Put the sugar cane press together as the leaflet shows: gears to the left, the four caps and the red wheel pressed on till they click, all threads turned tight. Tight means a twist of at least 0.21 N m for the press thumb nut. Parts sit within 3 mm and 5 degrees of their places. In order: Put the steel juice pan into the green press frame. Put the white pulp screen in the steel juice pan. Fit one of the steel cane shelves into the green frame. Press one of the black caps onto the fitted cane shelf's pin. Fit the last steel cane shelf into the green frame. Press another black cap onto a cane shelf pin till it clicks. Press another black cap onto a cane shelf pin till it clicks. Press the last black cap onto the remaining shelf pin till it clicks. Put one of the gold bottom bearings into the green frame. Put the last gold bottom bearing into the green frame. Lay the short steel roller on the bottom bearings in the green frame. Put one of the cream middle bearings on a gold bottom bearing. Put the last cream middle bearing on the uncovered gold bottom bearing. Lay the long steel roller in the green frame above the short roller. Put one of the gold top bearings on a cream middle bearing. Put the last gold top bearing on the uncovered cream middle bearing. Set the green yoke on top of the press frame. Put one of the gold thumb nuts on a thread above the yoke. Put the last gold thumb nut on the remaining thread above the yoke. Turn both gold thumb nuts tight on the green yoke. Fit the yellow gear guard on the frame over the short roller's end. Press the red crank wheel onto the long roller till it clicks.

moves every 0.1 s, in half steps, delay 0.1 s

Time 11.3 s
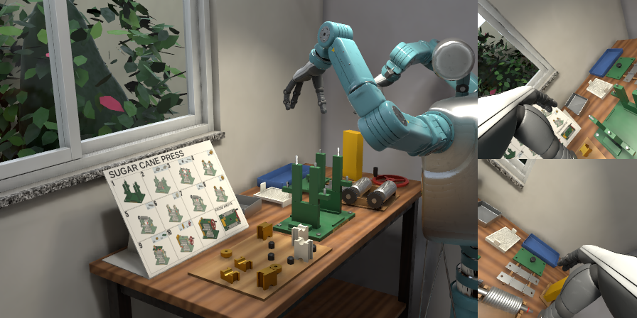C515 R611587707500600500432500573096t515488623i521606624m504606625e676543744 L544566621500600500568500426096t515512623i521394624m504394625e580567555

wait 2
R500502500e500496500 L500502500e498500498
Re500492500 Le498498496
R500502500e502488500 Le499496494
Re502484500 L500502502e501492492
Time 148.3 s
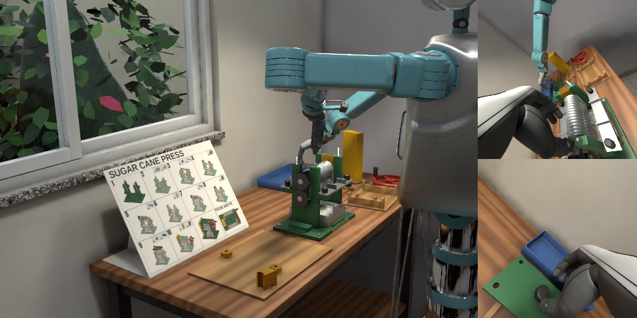C515 R563644739500600500419500559044t515517625i521577626m504576625e640554708 L551600629494600502484501401038t515480624i521427625m504426625e523534536

L456538410498474498500
L458542410498474498500e527516408
L458542412498474498500
L458544414498474498500
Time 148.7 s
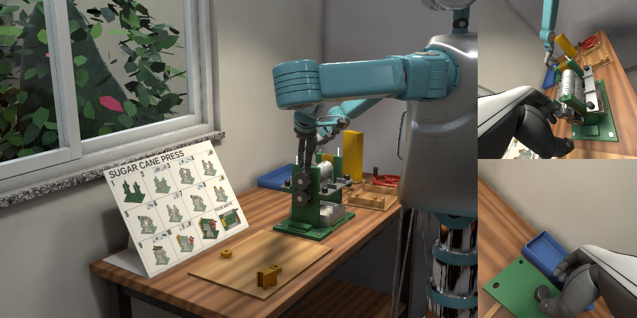C515 R563644739500600500419500559044t515517625i521577626m504576625e640554708 L542607612495600500501500400038t515480624i521427625m504426625e527538520

L458546414496474498500
L458548414496474498500
L458548414498474498500
L460550414498474498500
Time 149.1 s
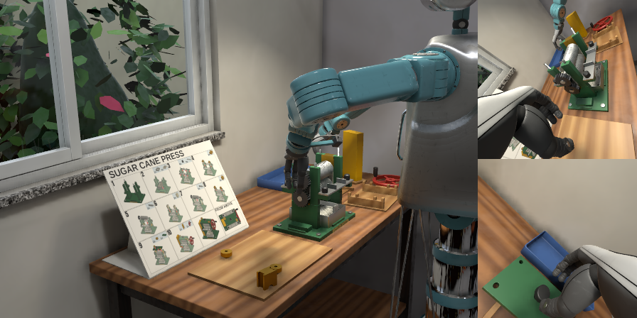C515 R563644739500600500419500559044t515517625i521577626m504576625e640554709 L533617593498600498521499402038t515480624i521427625m504426625e536542503

L460550414498474498500
L460550414498474498500
L460550414498474498500
L460548412498472498500
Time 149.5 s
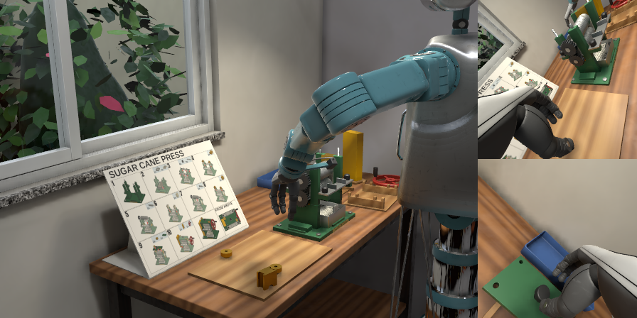C515 R563644739500600500419500559044t515517625i521577626m504576625e640554709 L524628574500600497539497408038t515480624i521426625m504426625e545543491

L460546412498472498500
L462544416498474498500
L465540422498478500500
L473530439498484500500
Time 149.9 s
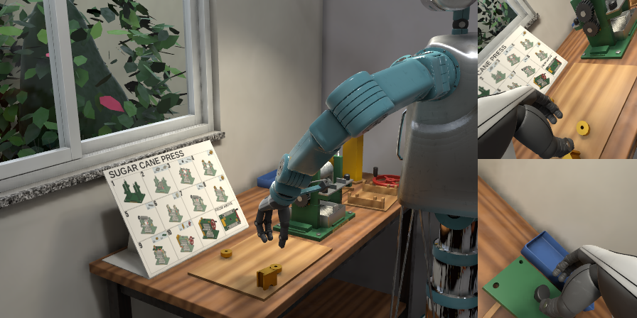C515 R563644739500600500419500559044t515517625i521577626m504576625e640554709 L516638555503600496557495418038t515480624i521426625m504426625e551543487

L484520460500490500500
L492510481500494500500
hold
hold
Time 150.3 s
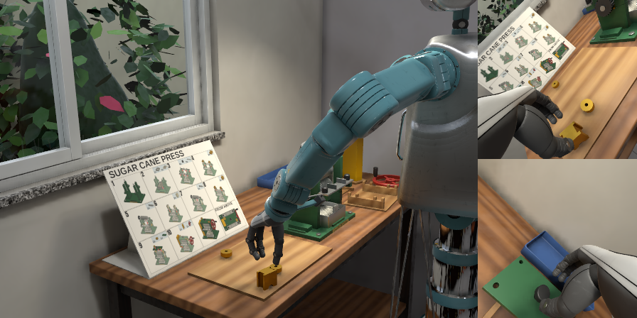C515 R563644739500600500419500559044t515517625i521577626m504576625e640554709 L512643546503600496564495423038t515480624i521426625m504426625e552543486

hold
hold
L498522500
L496542500t500496500i500502500m500503500
L498546500t500494500i500508500m500508500
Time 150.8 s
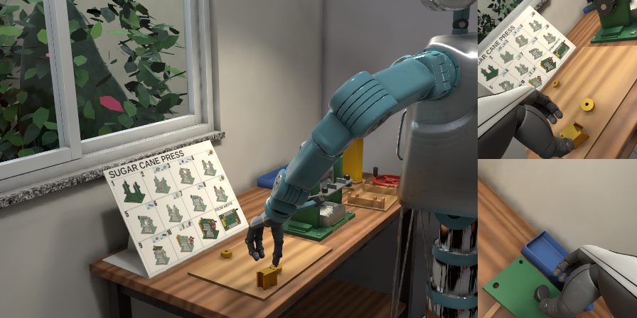C515 R563644739500600500419500559044t515517625i521577626m504576625e640554709 L512645546503600496564495423038t515480624i521426625m504426625e551543487

L500536500t500494500i500510500
L502520500t500495500i500504500
Lt500496500i500504500m500504500
Lt501492498i500505499m500503499
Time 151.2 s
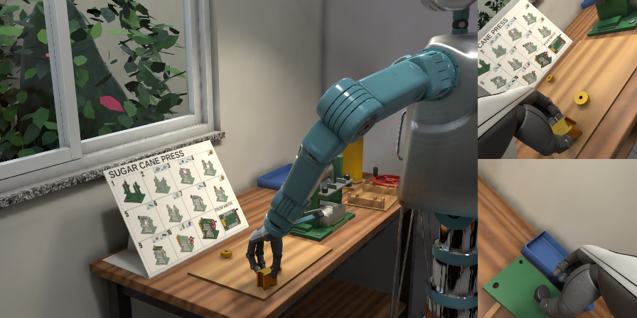C515 R563644739500600500419500559044t515517625i521577626m504576625e640554709 L511652546503600496564495423025t515474625i521434625m504433625e546546491

Lt503475491i499518494m500509496
Lt505460481i499527489m501514494
Li499526488
L500496500t504463483i498526489m501514495
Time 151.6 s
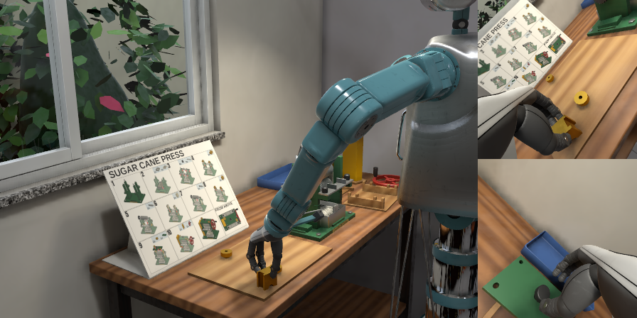C515 R563644739500600500419500559044t515517625i521577626m504576625e640554709 L511652546503600496564495423021t516471624i522436625m504435625e546546491

L500476500498504500500t504466485i494523491m500514495
L500454502498506500500t505470488i492518493m499512495
L503438514500512500500t508476492i491512496m499510496
L507430529502522500500t508483495i496510496m500507497
